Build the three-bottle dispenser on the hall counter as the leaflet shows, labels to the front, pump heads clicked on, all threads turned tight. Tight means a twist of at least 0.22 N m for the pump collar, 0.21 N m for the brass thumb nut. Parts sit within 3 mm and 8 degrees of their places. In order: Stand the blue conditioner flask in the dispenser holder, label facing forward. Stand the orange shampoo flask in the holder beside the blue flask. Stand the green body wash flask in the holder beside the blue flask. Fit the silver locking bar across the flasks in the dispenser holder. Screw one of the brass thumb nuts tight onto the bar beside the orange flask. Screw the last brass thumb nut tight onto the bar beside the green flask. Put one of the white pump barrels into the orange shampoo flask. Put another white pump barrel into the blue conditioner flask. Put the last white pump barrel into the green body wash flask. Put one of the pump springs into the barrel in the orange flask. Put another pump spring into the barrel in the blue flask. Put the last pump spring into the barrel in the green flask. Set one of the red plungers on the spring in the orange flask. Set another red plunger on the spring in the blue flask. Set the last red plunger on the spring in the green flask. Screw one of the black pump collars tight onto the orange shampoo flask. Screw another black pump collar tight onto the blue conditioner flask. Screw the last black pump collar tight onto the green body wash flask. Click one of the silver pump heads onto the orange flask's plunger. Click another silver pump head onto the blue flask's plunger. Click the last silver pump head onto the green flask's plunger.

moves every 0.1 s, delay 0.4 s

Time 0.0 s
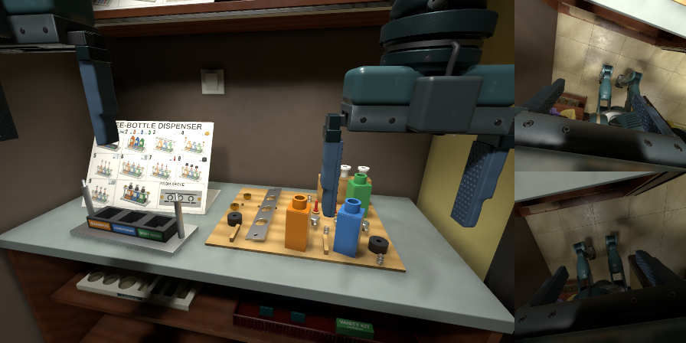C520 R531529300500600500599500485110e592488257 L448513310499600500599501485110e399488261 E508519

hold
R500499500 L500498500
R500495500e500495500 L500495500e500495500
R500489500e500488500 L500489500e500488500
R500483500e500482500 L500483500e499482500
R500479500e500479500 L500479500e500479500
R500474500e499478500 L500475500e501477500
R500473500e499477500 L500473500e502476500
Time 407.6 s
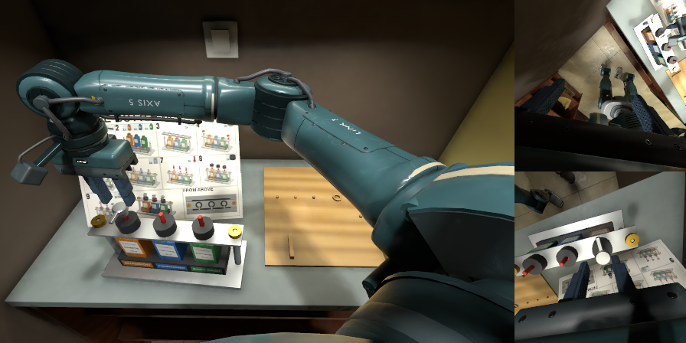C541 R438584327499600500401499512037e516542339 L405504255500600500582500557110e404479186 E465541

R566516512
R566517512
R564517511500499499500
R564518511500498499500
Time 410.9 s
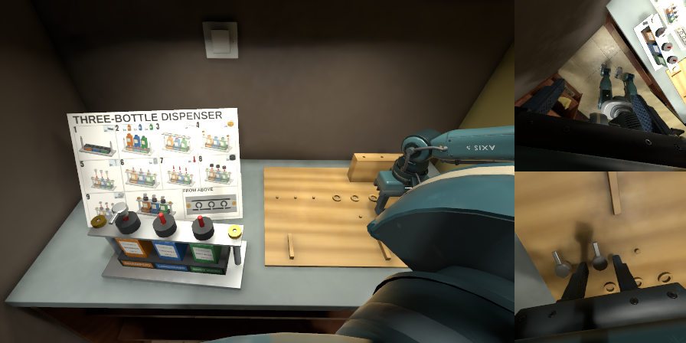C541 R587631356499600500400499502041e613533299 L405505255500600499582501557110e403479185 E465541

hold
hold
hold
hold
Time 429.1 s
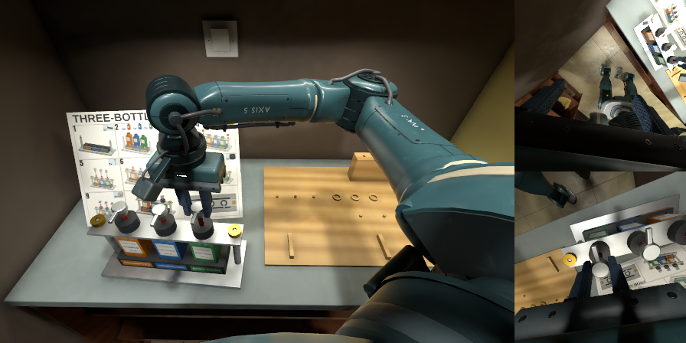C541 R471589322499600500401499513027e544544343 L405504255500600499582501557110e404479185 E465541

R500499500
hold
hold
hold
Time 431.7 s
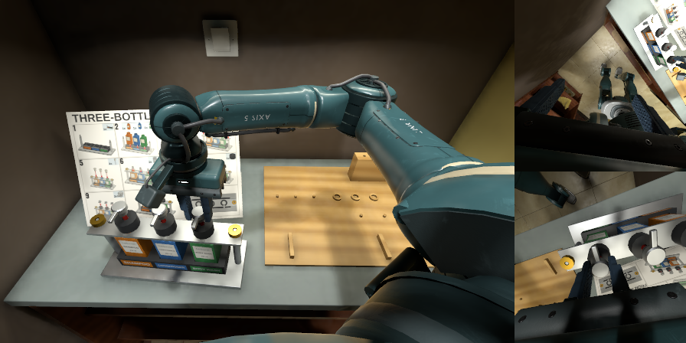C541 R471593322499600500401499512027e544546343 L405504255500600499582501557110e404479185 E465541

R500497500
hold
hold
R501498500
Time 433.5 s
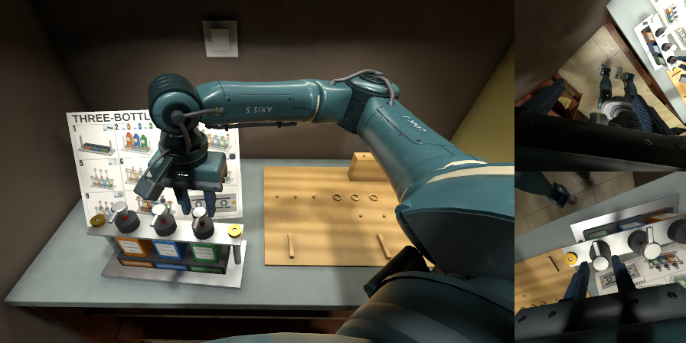C541 R473585322498600500401498512037e547543343 L405504255500600499582501557110e404479185 E465541

R556491500499500499500
R549492500
R540494500
R530496500
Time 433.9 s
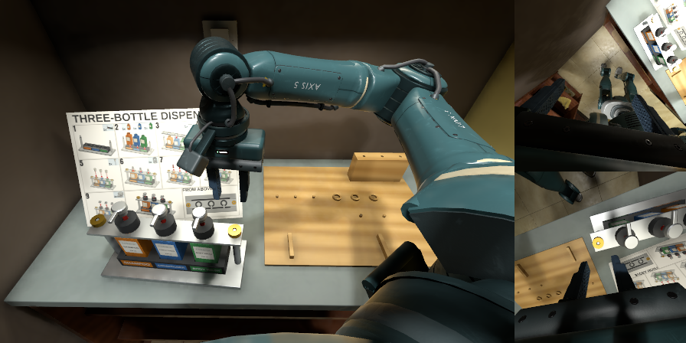C541 R493577322499600500401499512041e568540339 L405504255500600499582501557110e404479185 E465541

R522497500
R511498500
R504499500
hold
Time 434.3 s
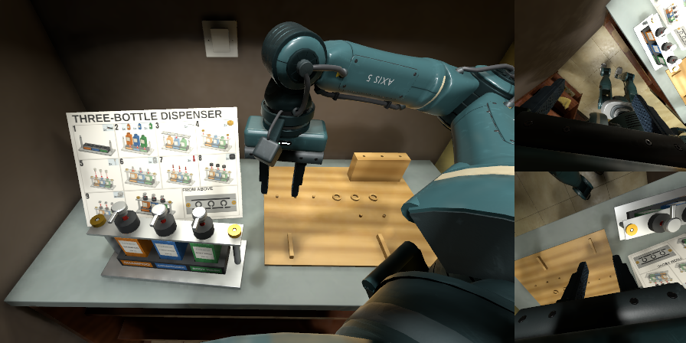C541 R510574322499600500401499512041e583539332 L405504255500600499582501557110e403479186 E465541

hold
hold
hold
hold
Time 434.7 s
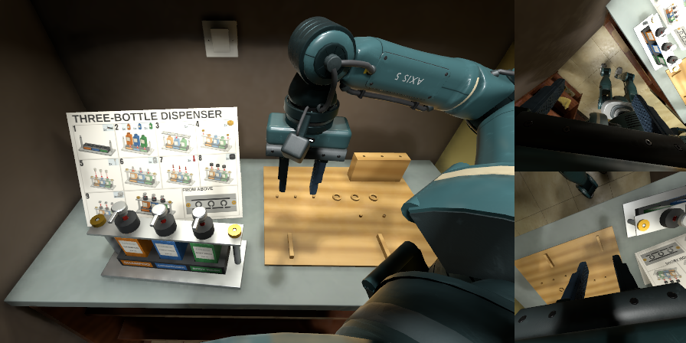C541 R516573322499600499401499512041e590539328 L405504255500600499582501557110e404479185 E465541

hold
hold
hold
hold
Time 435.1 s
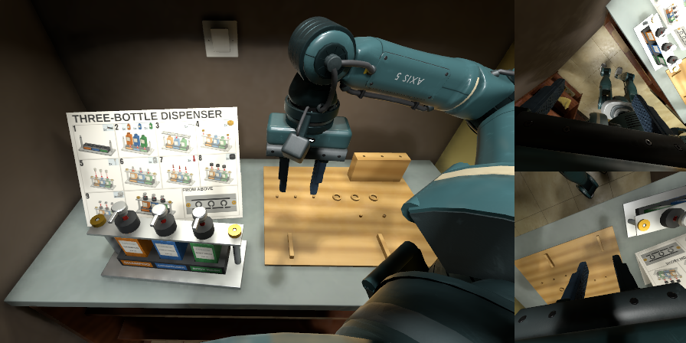C541 R516573322499600499401499512041e590539328 L405504255500600499582501557110e404479185 E465541

hold
hold
hold
hold
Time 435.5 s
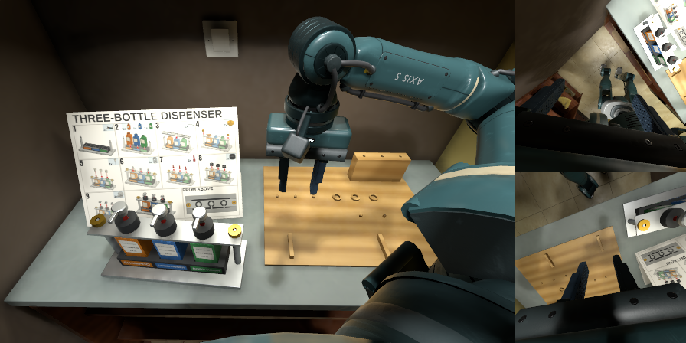C541 R516573322499600499401499512041e590539328 L405504255500600499582501557110e404479185 E465541

done
